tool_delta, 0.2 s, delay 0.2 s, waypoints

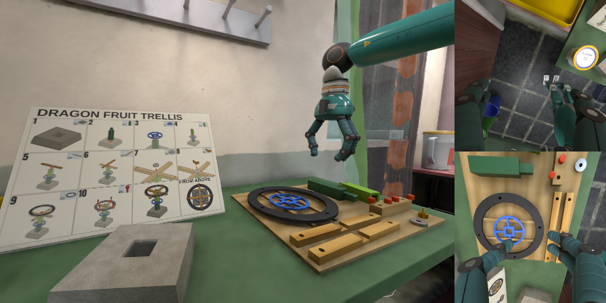R 266 51 446, -5 100 3, 47 5 -88, 54, tips 0 -36 146, 12 35 147, -12 35 147. L -535 -200 -105, 0 100 0, 76 0 64, 126, tips 0 75 145, 12 -74 147, -12 -74 147. Base. Head -40 6. Camera 229, 0 10 99, 100 0 0

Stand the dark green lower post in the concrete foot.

R575476537501501587501t500500500i500500500m500500500 L500500500500500500500 B500500500 E502500
